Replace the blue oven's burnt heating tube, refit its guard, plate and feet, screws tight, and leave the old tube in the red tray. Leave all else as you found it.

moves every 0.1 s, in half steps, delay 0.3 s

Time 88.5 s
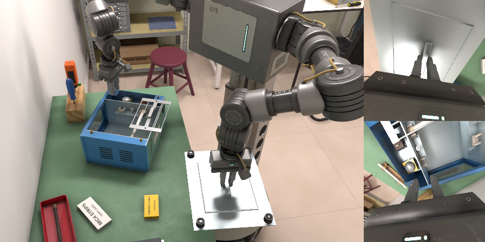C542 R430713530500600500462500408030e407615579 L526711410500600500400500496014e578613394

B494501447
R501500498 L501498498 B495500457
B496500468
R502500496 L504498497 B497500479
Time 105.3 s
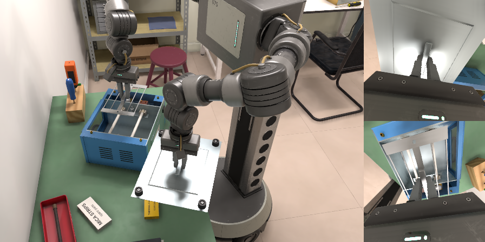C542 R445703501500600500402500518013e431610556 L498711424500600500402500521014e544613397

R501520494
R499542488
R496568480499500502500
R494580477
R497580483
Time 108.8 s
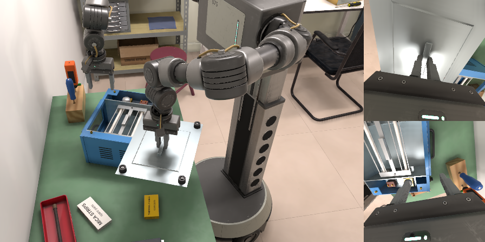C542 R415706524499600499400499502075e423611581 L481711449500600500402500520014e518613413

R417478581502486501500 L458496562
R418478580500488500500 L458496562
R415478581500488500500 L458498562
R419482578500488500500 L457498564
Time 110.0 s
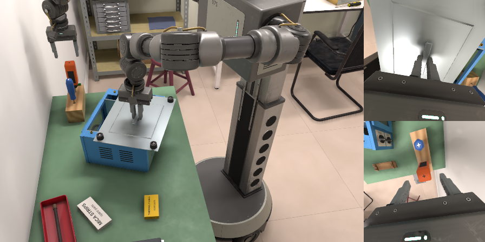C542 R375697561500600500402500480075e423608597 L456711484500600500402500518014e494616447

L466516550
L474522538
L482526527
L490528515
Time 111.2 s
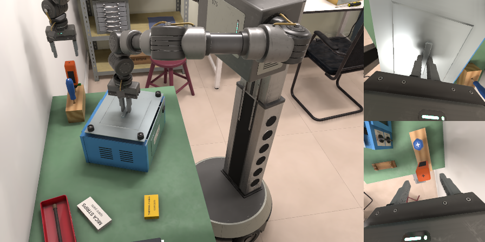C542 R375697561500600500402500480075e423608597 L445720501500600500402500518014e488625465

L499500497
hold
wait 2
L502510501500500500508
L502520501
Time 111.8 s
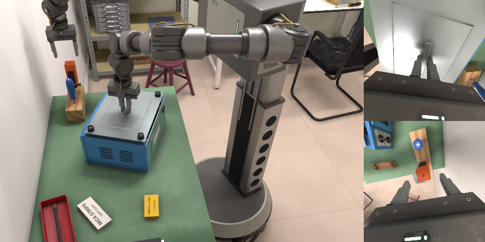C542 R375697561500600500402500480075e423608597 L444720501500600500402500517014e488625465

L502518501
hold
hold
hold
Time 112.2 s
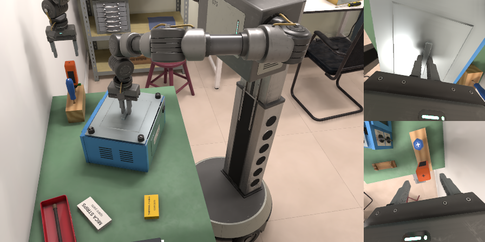C542 R375697561500600500402500480075e423608597 L444723501500600500402500517014e487627466

hold
L500502500500500500516
hold
hold
R500500500
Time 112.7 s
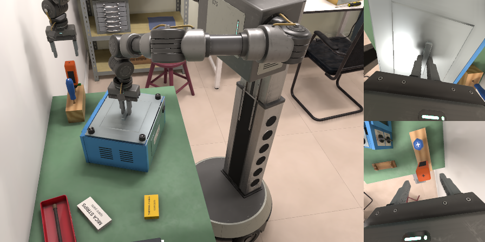C542 R375697561500600500402500480075e423608597 L444723501500600500402500517016e487627466

hold
hold
L500492500
L500474500
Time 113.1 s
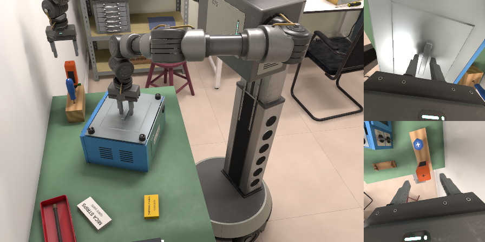C542 R375697561500600500402500480075e423608597 L444723501500600500402500517030e487627466

L499450493
L498428481
L499422457
L501430431
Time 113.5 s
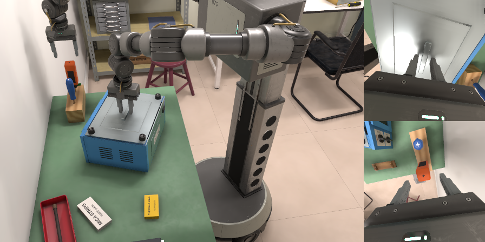C542 R375697561500600500402500480075e423608597 L444719501500600500402500517030e488624465

L503446410
L504462403
L505476413e524470447
L506486434e517482462
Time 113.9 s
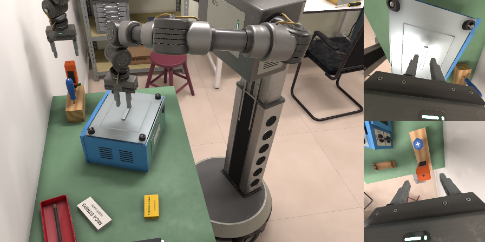C542 R375697562500600500402500480075e423608597 L444706489500600500402500517030e491615456

L502490461
L502494483
hold
hold
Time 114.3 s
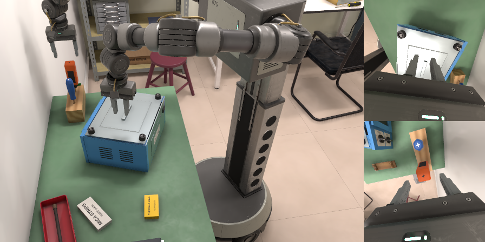C542 R375697561500600500402500480075e423608597 L445702476500600500402500517030e495611447

hold
L505502498500506500515
L513506496500512500500
L522508491500522500500
L527512487500530500500
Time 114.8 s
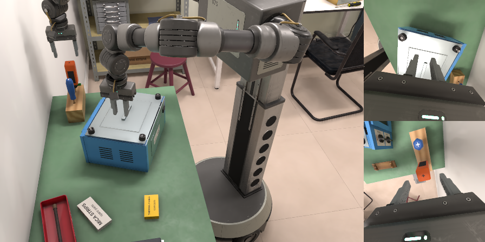C542 R375697561500600500402500480075e423608597 L445702475500600500402500518030e495611447

L531512482500534500500
L534514481500536500500
L536514482500538500500
L535514484500538500500
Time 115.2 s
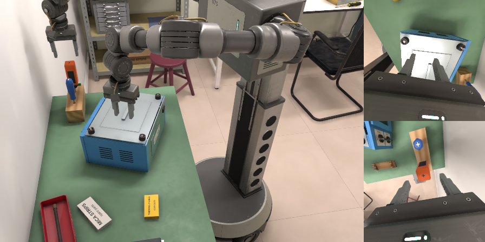C542 R375697561500600500402500480075e423608597 L449704473500600500405500533045e498610442

L535514484500538500500
L534514481500538500500
L533512483500536500500
L530512484501534498500e513492484
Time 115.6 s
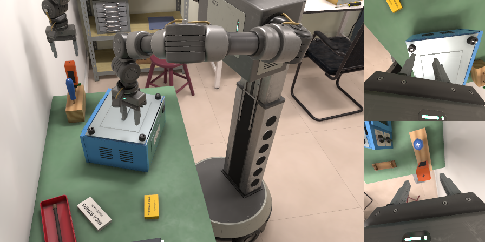C542 R375697561500600500402500480075e423608597 L456706470500600500417500555045e501610436

L524510487501526498500
L517506493500518500500
L509502496500510500500
hold
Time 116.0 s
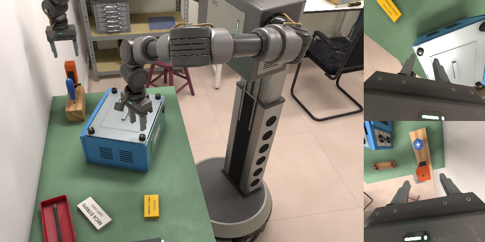C542 R375697561500600500402500480075e423608597 L462709467500600500432500573045e503609433

hold
hold
L502504501498504504500
L502510501495510506500
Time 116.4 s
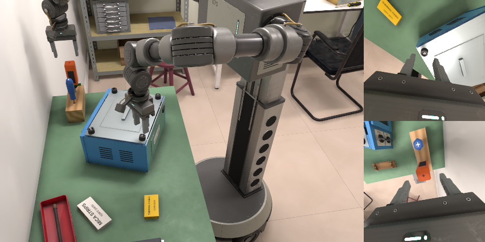C542 R375697561500600500402500480075e423608597 L463710466500600500437500577045e504608432

L504516502493518510500
L504520502491522513500
L504520502491524513500
L502522501491522513500
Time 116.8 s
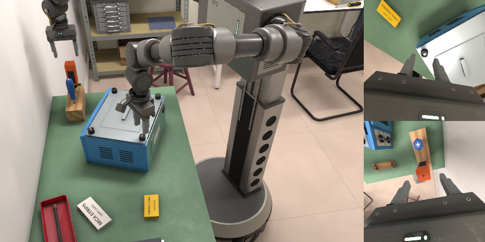C542 R375697561500600500402500480075e423608597 L464711466497600497441500581045e504609432

L500528500496514509500
L498538499498506504500
L496540498
L496536498
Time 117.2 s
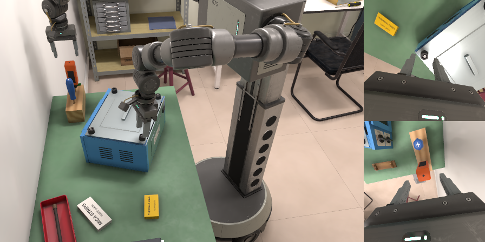C542 R375697561500600500402500480075e423608597 L464716466488599493453500588045e503611432

L496522498
hold
hold
L500500500500500500460
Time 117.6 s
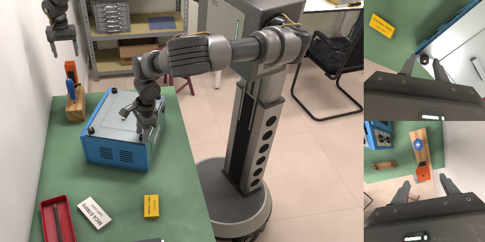C542 R375697561500600500402500480075e423608597 L463722466488599493454500589045e502616432

L500500500500500500460
L500500500500500500460
L500500500500500500460
L501498498500500500473
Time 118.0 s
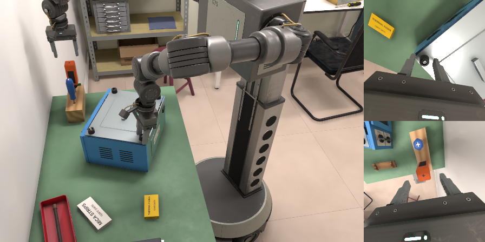C542 R375697561500600500402500480075e423608597 L463723466488599493454500589042e502617432

hold
hold
hold
L500500500
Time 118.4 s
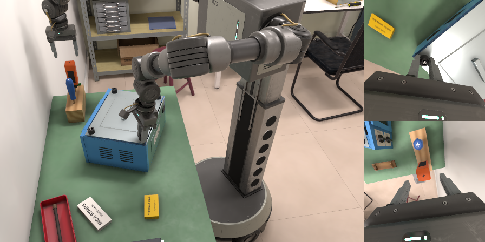C542 R375697561500600500402500480075e423608597 L463723466488599493454500589023e502617432

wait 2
L500500500501492498500
L503498499502484496500
L503498499504474496500
L503498499505466494500e499500502
L503498499506460492500
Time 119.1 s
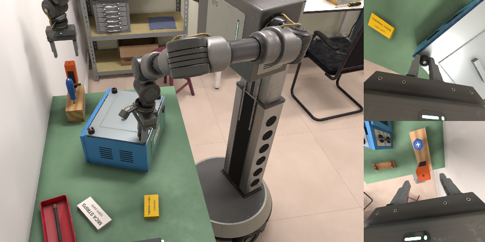C542 R375697561500600500402500480075e423608597 L463723466489599493451500587023e501617432

L500498500506460492500
L500498500506460492500
L500498500508462493500
L502498501507468495500
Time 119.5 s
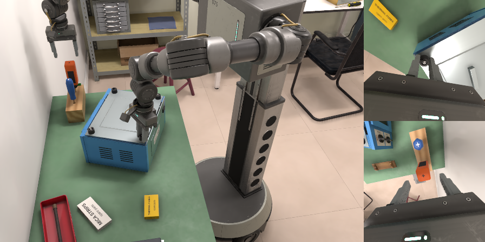C542 R375697561500600500402500480075e423608597 L463723466494600495433500574023e501618433

L502498501506478496500
L502498501503494499500
L500498500500510500500
L500498500500524500500
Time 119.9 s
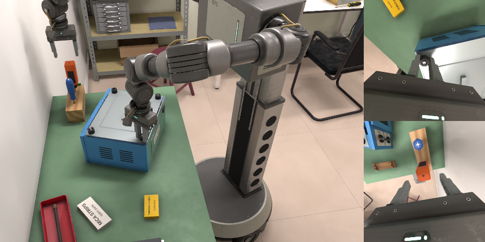C542 R375697561500600500402500480075e423608597 L463722466499600499417500556023e502620431

L500498500500532500500
L500498500500538500500
L500498500500540500500
L502498501500542500500
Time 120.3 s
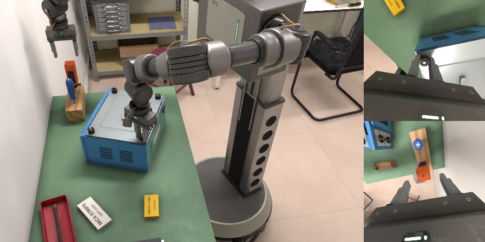C542 R375697561500600500402500480075e423608597 L463722466500600500422500562023e502620431

L502498501500542500500
L502498501500542500500e498482508
L500498500500540500500
L500498500500540500500
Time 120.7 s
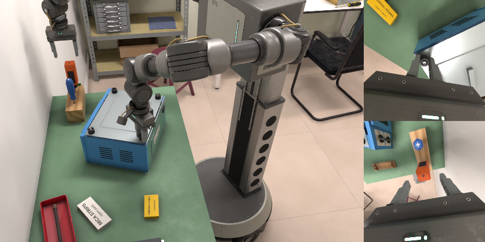C542 R375697561500600500402500480075e423608597 L463722466500600500441500581023e502618432

L500500500500540500500
L500500500500542500500
L500500500500540500500
L500498500500538500500
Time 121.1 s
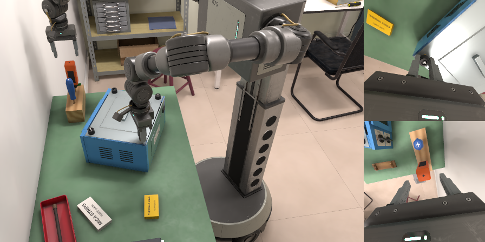C542 R375697561500600500402500480075e423608597 L463722466500600500465500594023e501615434

L502498501500536500500
L500498500500530500500
L500500500500520500500
L501500498500504500500e501512494
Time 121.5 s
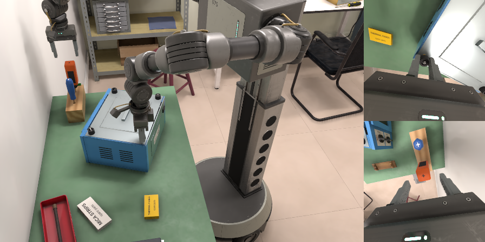C542 R375697561500600500402500480075e423608597 L463722466500600500491500600023e501614435

L501500498500490500500e504516487
L501500498500476500500e504516488
L500500500500468500500
L502498501500462500500
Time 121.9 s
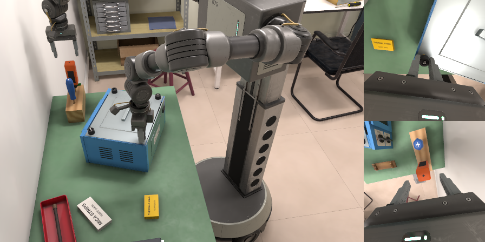C542 R375697561500600500402500480075e423608597 L463722466500600500501500600023e501615434

L502498501500460500500
L500498500500458500500
L500500500500458500500
L500500500500458500500
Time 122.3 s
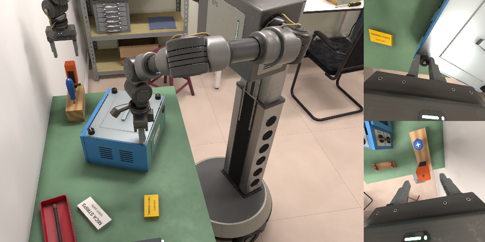C542 R375697561500600500402500480075e423608597 L463722466500600500480500598023e501617432

L502500501500460500500
L500498500500460500500
L500498500500460500500
L500498500500460500500
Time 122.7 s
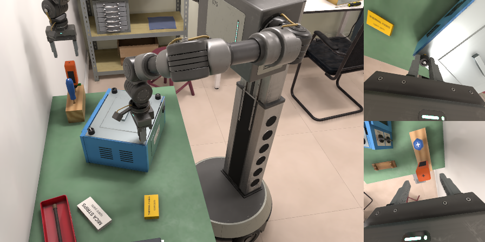C542 R375697561500600500402500480075e423608597 L463722466500600500454500589023e502619431

L500500500500460500500
L500500500500460500500
L501500498500462500500
L500498500500470500500
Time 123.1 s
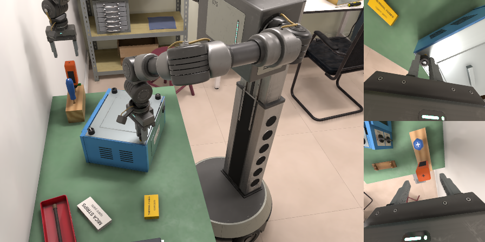C542 R375697561500600500402500480075e423608597 L463721466500600500432500573023e502621430

L500498500500480500500
L502500501498496499500
L502500501500510500500
L500500500500524500500
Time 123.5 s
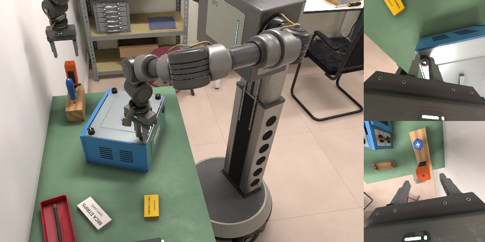C542 R375697561500600500402500480075e423608597 L463721466500600500417500556023e503622429

L500498500500532500500e496488507
L500498500500536500500
L500498500500538500500
L500498500500538500500
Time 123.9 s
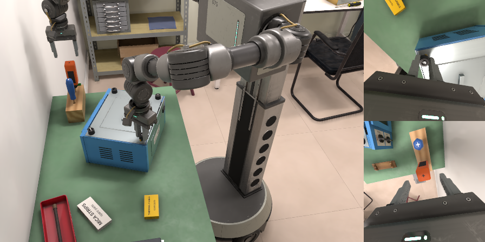C542 R375697561500600500402500480075e423608597 L463721466500600500422500562023e502622430

L500498500500540500500
L502498501500540500500
L502498501500540500500
L500498500500540500500
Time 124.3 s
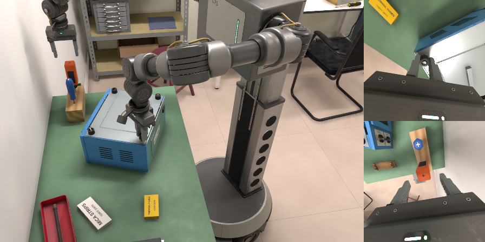C542 R375697561500600500402500480075e423608597 L463721466500600500440500580023e502619431

L500498500500538500500
L500498500500538500500e499486506
L500498500500534500500
L501500498500528500500
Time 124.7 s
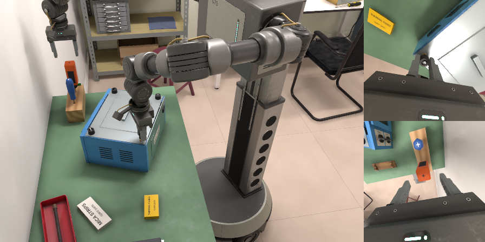C542 R375697561500600500402500480075e423608597 L463721466500600500463500593023e502618432

L502498501500518500500
L502498501500504500500
L500496500500492500500
L500494500500480500500
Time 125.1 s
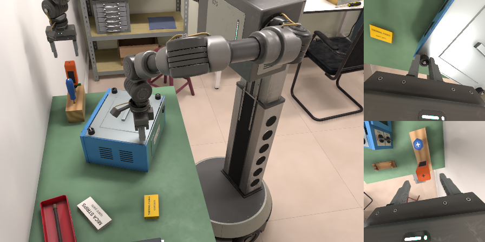C542 R375697561500600500402500480075e423608597 L463721466500600500484500599023e501616433

L500492500500472500500
L500492500500468500500
L501490498500466500500
L500482500500470500500
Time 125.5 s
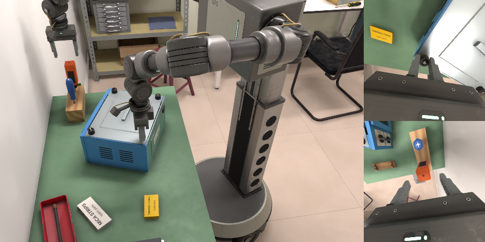C542 R375697561500600500402500480075e423608597 L463720466500600500477501597023e502616432

L500472500500476500500
L496466496500486500500
L492466494
L493478496
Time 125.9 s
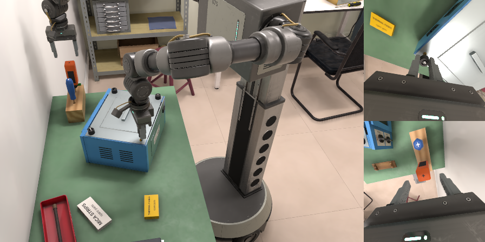C542 R375697561500600500402500480075e423608597 L463717466500600500458500591023e502615431

hold
L500498500500500500500
L501500498
hold
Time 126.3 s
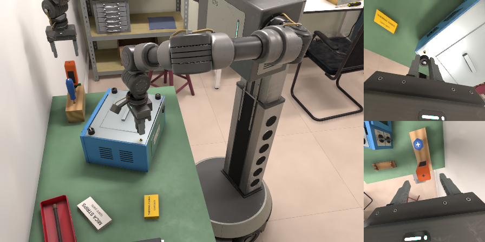C542 R375697561500600500402500480075e423608597 L462712465500600500454500589023e503612431

hold
hold
L500510500e498500504
L500522500
L499532502
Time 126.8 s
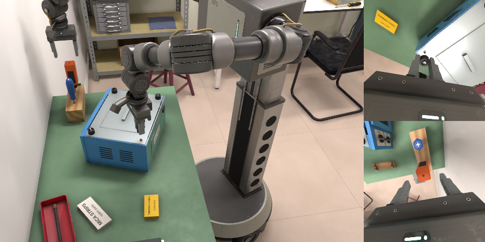C542 R375697561500600500402500480075e423608597 L462712465500600500454500589023e503612431

L499534502
L500532500
L498528499
L498516499
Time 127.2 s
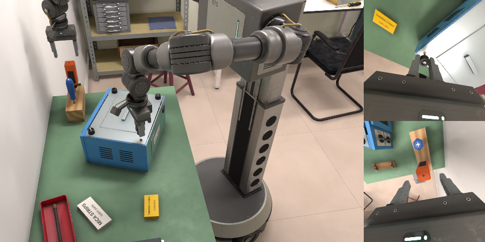C542 R375697561500600500402500480075e423608597 L462716465500600500454500589023e502615432

hold
L502500501
L502500501
hold
